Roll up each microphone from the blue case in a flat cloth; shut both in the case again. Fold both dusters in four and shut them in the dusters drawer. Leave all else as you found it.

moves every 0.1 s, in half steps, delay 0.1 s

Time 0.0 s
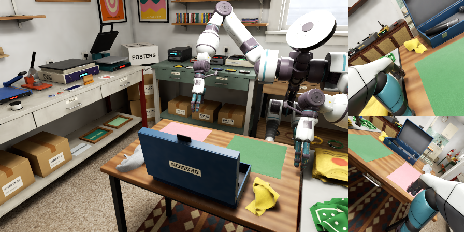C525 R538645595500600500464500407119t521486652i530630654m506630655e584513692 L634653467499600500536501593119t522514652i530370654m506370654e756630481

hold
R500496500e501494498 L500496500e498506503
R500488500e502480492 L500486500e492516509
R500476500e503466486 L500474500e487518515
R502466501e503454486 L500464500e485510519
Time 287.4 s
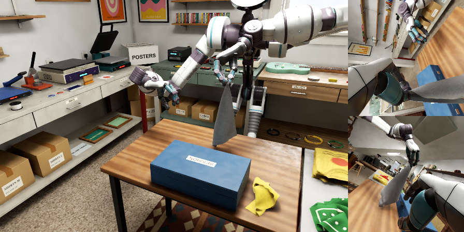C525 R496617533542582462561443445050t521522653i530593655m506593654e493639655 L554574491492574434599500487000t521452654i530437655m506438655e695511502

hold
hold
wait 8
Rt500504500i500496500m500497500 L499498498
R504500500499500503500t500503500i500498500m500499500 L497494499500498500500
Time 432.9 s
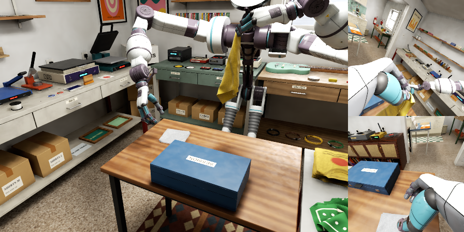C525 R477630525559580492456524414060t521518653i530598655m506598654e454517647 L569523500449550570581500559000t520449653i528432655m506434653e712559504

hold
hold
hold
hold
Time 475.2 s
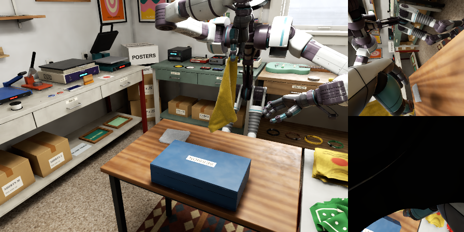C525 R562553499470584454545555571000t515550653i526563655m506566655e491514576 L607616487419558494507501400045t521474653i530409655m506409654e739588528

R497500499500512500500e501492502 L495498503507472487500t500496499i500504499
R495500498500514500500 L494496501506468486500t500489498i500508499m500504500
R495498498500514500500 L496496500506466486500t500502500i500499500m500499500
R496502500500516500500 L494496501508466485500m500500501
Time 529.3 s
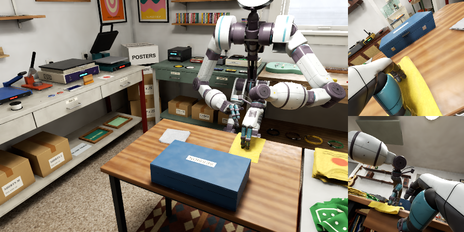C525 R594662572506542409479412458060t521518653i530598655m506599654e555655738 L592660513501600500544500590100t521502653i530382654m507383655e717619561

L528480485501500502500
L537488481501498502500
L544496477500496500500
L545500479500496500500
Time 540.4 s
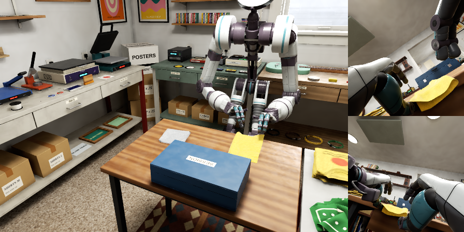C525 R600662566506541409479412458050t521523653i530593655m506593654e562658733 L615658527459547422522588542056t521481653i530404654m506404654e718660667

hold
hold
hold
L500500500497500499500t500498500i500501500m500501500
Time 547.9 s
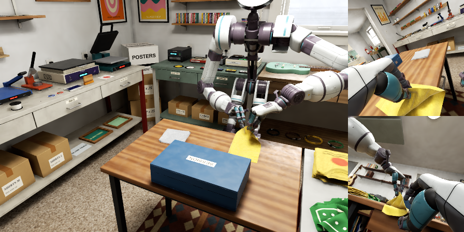C525 R601662564504542409478412458050t521523653i530593655m506593654e564659732 L598646518471595505592527529000t523449654i533434656m506440654e746583555

R530510449505518509500
R533510442505520509500e576522443
R532508436505520509500e540520425
R530510435506518508500e515516416 L499500498
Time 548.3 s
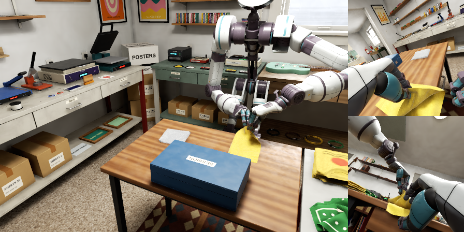C525 R606664554491544411478411459050t521523653i530593655m506593654e580664724 L599646518471595505592527529000t523449654i533434656m506440654e746583555

R521512435506518508500e513512417
R514512436505516509500
R505510441504514507500
R500508448505510504500
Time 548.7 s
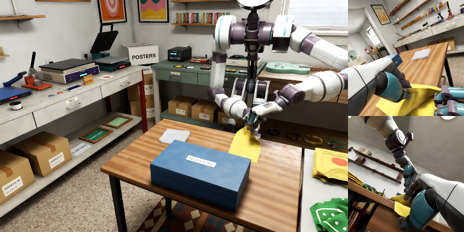C525 R609666541477546414479411459050t521523653i530593655m506593654e584666708 L598646518471595505592526529000t523449654i533434656m506440654e746583555

R497506463504508503500
R495504473
R490502476
R485500472
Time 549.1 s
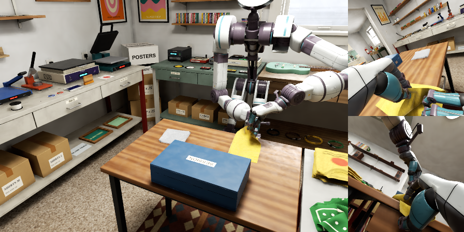C525 R609668533473546416478412458050t521523653i530593655m506593654e589667699 L598646518471595505592527529000t523449654i533434656m506440654e746583555

R483500468
R484498470
R489496483
R495492496
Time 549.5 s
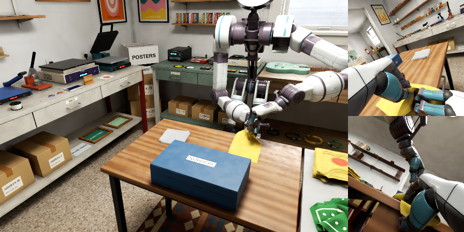C525 R605668527473547416478412458050t521523653i530593655m506593654e588667694 L598646518471595505592527529000t523449654i533434656m506440654e746583555

R504488507e497500504
R506488512e488500504
R507488514e481500503
R506484511e480500501 L500500500501500497500
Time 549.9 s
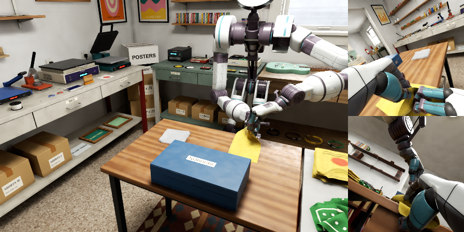C525 R606665529473547416478412458050t521523653i530593655m506593654e587667694 L598646518471595505592527529000t523449654i533434656m506440654e746583555

R506478508e492500502 L500500500
R504476507e500500504 L500500500500500500500
R504476507e496500502
R503478505e487500497
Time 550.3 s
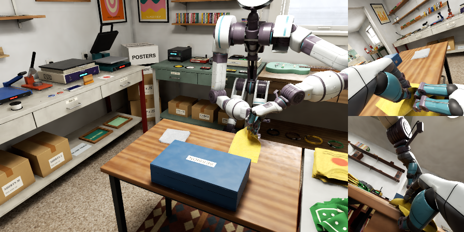C525 R607661531473547416478412458050t521523653i530593655m506593654e585667695 L598646518471596506592526529000t523449654i533434656m506440654e746583555

R501484502e488500495
hold
R500500500
hold
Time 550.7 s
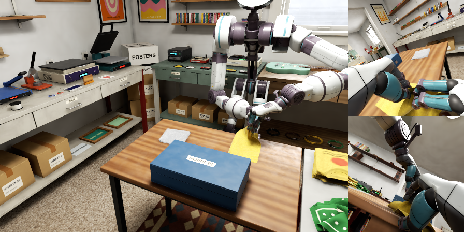C525 R607659531473547416478412458050t521523653i530593655m506593654e583667694 L598646518471596506592526529000t523449654i533434656m506440654e746583555

hold
R501502502499502503500t500504500i500497500m500497500
R499504503t500505500i500495500m500495500
R501506502t500505500i500495500m500495500
R499504503t500504500i500495500m500495500
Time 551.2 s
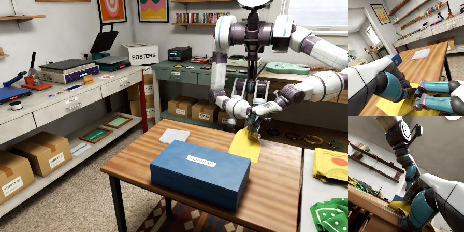C525 R607659531472546416479411459042t522527653i530590655m506589654e583667695 L598646518471596506592526529000t523449654i533434656m506440654e746583555

R502504504t500504500i500495500m500495500
Rt500504500i500495500m500495500
R501504502t500504500i500495500m500495500
R501504502t500504500i500495500m500495500
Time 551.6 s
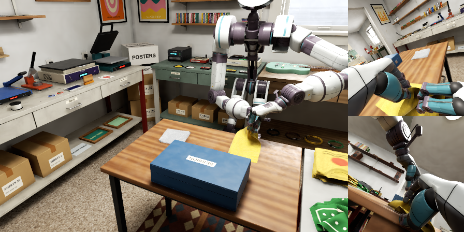C525 R608660532472546416479411459031t522531653i530583655m506583654e583667695 L598646518471596506592526529000t523449654i533434656m506440654e746583555

R501504502t500504500i500495500m500495500
R501502502t500504500i500495500m500495500
R501502502t499505500i500495500m500495500
R502504504t499505500i500495500m500495500
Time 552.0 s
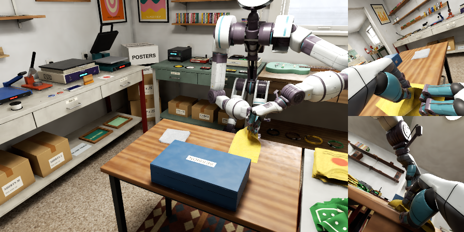C525 R608660532472546416479411459020t522536653i530577655m506577654e583667695 L598646518471596506592526529000t523449654i533434656m506440654e746583555

R502504504t500505500i500495500m500495500
R501504502t500505500i500495500m500495500
R501502502t500505500i500494500m500495500
R501504502t500505500i500494500m500495500
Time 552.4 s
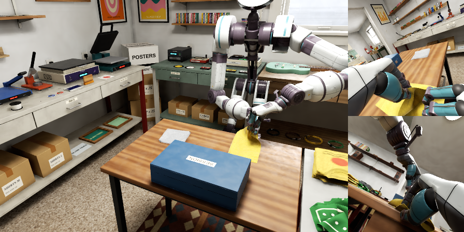C525 R608661533472546416479411459008t521542653i530571655m506570655e583667696 L598646518471596506592526529000t523449654i533434656m506440654e746583555

R502504504t500505500i500494500m500495500
Rt500505500i500494500m500495500
R503502501t500505500i500494499m500495500
R503504501t500507500m500496500
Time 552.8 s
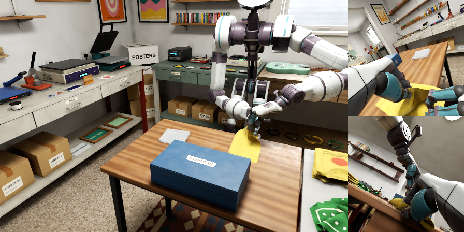C525 R608662533472546416479411459000t521547654i530565656m506564655e583667696 L598646518471596506592526529000t523449654i533434656m506440654e746583555

Rt500508498i500493498m500498499
Rt502518494i499487495m501494497
Rt503526489i499481492m501491495
Rt503528489i498481492m501490495
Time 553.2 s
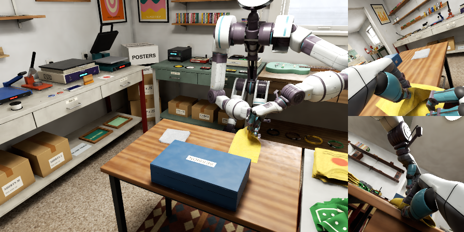C525 R608662533472546416479411459000t521548654i530564655m506562655e583667696 L598646518471596506592526529000t523449654i533434656m506440654e746583555

hold
hold
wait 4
R500494500502496499500 L499496498
R500486500506494499500 L499492494502502499500
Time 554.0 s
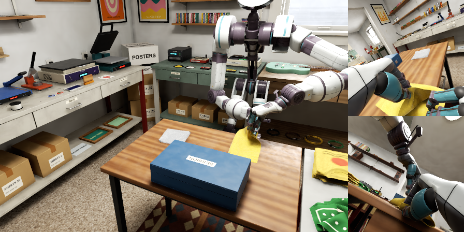C525 R608662533472546416479411459000t519549654i526564655m506562655e583667696 L598646518471596506592526529000t523449654i533434656m506440654e746583555

R499472498510490497500e476498501 L500482487502506499500
R503460496513484495500e447494489 L502474481503508496500
R500448496515478494500e420490476 L501468477503510496500
R503444496520476494500e417488471 L502466474504512495500
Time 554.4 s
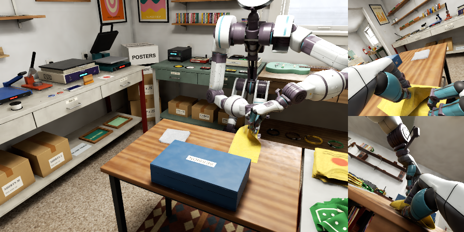C525 R609658533478551417480414452000t519549654i526564655m506562655e578666696 L599642516472596507593525527000t523449654i533434656m506440654e745582554

R503440496520474494500e413484462 L502462474504512495500
R506436495520472494500e404476448 L504460473504512495500
R506438495520472494500e394468438 L502462474505512497500
R505440493522474495500e390458426 L503462471505512497500
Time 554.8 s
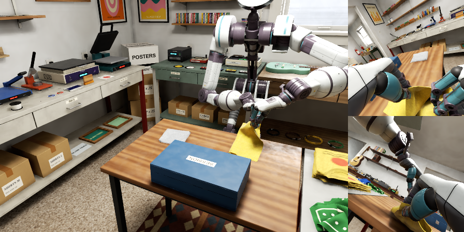C525 R611647533494562422487422439000t519549654i526564655m506562655e561663688 L599635511476596512596522520000t523449654i533434656m506440654e742580551

R507442492522474495500e392448421 L501462472504512495500
R508442489521472498500 L501460472503512496500
R510444488521472501500 L503462471503510496500
R510444488521472501500 L505464470502510495500
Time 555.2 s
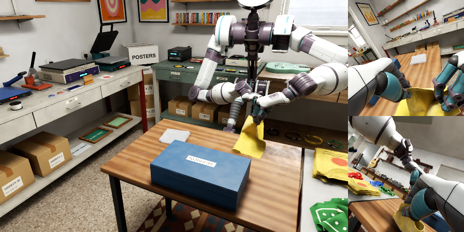C525 R613636532509573432498432427000t519549654i526564655m506562655e541654673 L600627506479596517597519512000t523448654i533434656m506440654e738578548

R513444486520472503500 L503464471502512495500
R512446485520472503500 L501464472502512495500
R514446484521472505500 L502464470502510495500
R514448484519472506500e439408412 L505462470502510495500e473480482
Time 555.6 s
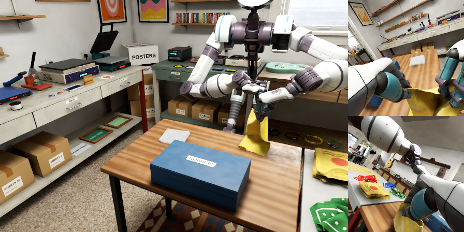C525 R616625530518581444514442420000t519549654i526564655m506562655e526640657 L601620500483597519599516505000t523448654i533434656m506440654e733576545

R513446482519472506500e445404416 L505464470500510496500e473478482
R513448482519474506500e454404420 L505462470500512496500
R515446481519474506500e465404424 L503464471500512496500
R516448483519472506500e474408428 L505466470500510496500
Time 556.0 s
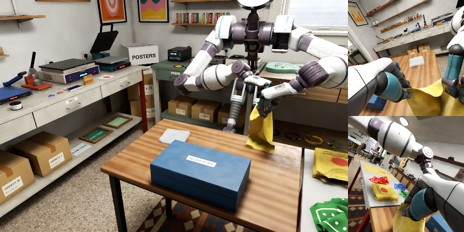C525 R620615528523588459532453418000t519549654i526564655m506562655e516622640 L602613494487597521599513498000t522448654i533434656m506440654e727572542

R514450484519472506500 L505464470499510494500
R514452484518472509500 L503464471499512494500
R514456484516474510500 L502464470499512494500
R514458484517474511500i503480492 L501468468499512494500
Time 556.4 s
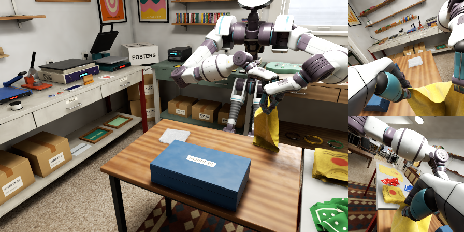C525 R623606526524594474550465421000t519549654i526564655m506562655e512605627 L603606489492597521599510490000t522448654i533434656m506440654e721569539

R514464484515474512500 L501468468499512494500
R515464485514472513500 L501468468499512494500
R514468488512474514500 L500466466499512494500
R514468488513474516500 L499468467499512494500
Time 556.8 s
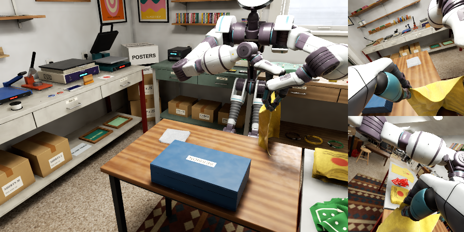C525 R625599523519597488567478429000t520549654i528564655m506562655e514591616 L604599482498598521598506482000t522448654i533434656m506440654e713565535

R514470488511474517500 L499468467499514494500
R515472490510474515500e525428453 L499472467497514495500
R514474493510476515500e524432459 L497474468497514495500
R510476493509478513500e525444465 L497478472497510495500
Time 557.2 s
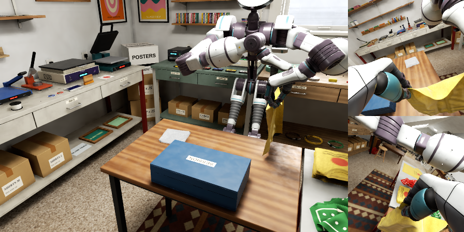C525 R628593522509600498580491441000t520549654i528564655m506562655e520579606 L604593476503598521596503473000t522448654i533434656m506440654e702560533

R509484495506484508500 L496484479498508496500
R504490495503490505500 L497490486498506496500
R502494499502496504500 L499494494
hold
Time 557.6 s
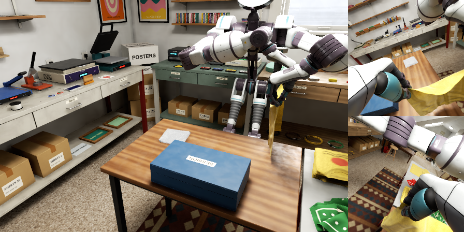C525 R629590521502600503587499451000t520549654i528564655m506562655e524571600 L604589471506598520594501467000t522448654i533434656m506440654e694557531

hold
hold
hold
hold
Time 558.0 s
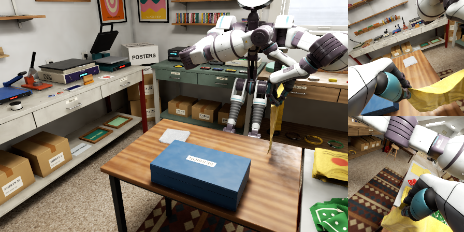C525 R629589521501600503587500451000t520549654i528564655m506562655e524571600 L604589471507598519594500467000t522448654i533434656m506440654e693556531

hold
hold
hold
hold
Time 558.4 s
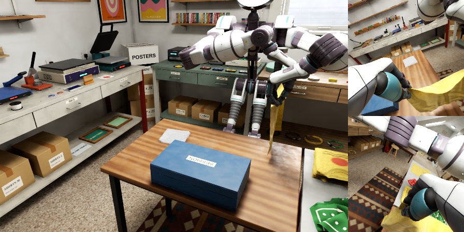C525 R629589521501600503587500451000t520549654i528564655m506562655e524571600 L604589471507598519594500467000t522448654i533434656m506440654e693556531

hold
hold
hold
hold
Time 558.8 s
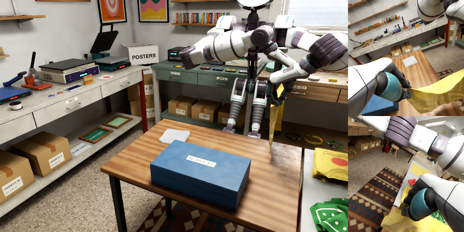C525 R629589521501600503587500451000t520549654i528564655m506562655e524571600 L604589471507598519594500467000t522448654i533434656m506440654e693556531

hold
hold
hold
hold
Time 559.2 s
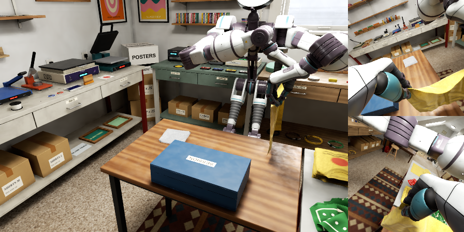C525 R629589521501600503587500451000t520549654i528564655m506562655e524571600 L604589471507598519594500467000t522448654i533434656m506440654e693556531

hold
hold
hold
hold
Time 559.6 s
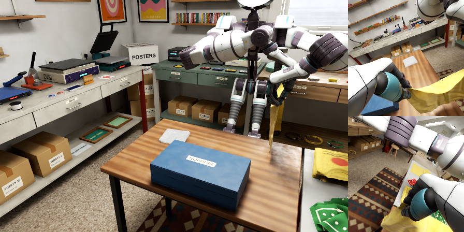C525 R629589521501600503587500451000t520549654i528564655m506562655e524571600 L604589471507598519594500467000t522448654i533434656m506440654e693556531

hold
hold
hold
hold
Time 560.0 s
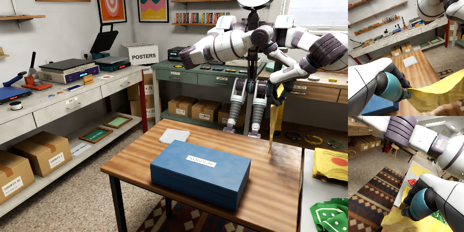C525 R629589521501600503587500451000t520549654i528564655m506562655e524571600 L604589471507598519594500467000t522448654i533434656m506440654e693556531

hold
R500502500
R498506501 L498504501
R496510502 L495510503
R494520505 L488520504e498502501
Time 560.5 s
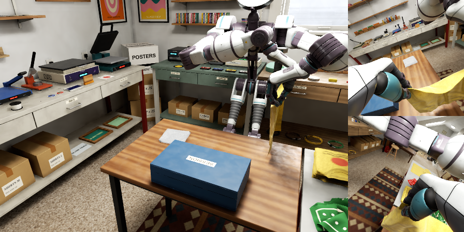C525 R629590521501600503587500451000t520549654i528564655m506562655e524571600 L604589471507598519594500467000t522448654i533434656m506440654e693556531

R489528510 L483526506
R484536513 L476530510
R479536515 L472532515
R472534516 L467528515501500502500
